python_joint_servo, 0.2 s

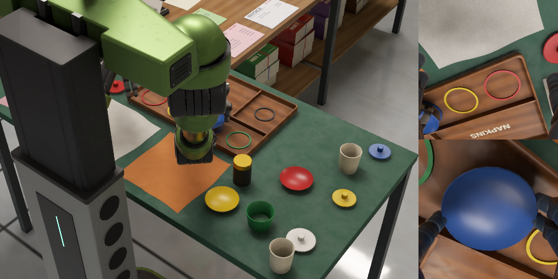R joints -42 23 77 -41 -101 -93, 513 77 819, 0 -1 -100, -60 80 -1, 90, tips 0 -54 145, 12 54 146, -12 53 147. L joints 11 -7 134 -29 -97 -143, 402 336 923, 0 0 -100, 51 86 0, 126, tips 0 75 145, 12 -74 147, -12 -74 147. Torso joints 606. Base. Camera -735 -890 2168, 58 45 -67, 61 -79 -1
right.servo_j([-0.741, 0.403, 1.349, -0.718, -1.769, -1.616])
right.gripper.move(0.090)
right.move_thumb(0.000, -0.054, 0.145)
right.move_index(0.012, 0.054, 0.146)
right.move_middle(-0.012, 0.053, 0.147)
left.servo_j([0.191, -0.119, 2.339, -0.501, -1.692, -2.495])
left.gripper.move(0.126)
left.move_thumb(0.000, 0.075, 0.145)
left.move_index(0.012, -0.074, 0.147)
left.move_middle(-0.012, -0.074, 0.147)
torso.move(0.606)
base.move(0.000, 0.000, 0.000)

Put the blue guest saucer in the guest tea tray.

right.servo_j([-0.742, 0.401, 1.330, -0.715, -1.752, -1.601])
right.gripper.move(0.074)
right.move_thumb(0.000, -0.045, 0.146)
right.move_index(0.012, 0.047, 0.147)
right.move_middle(-0.012, 0.047, 0.147)
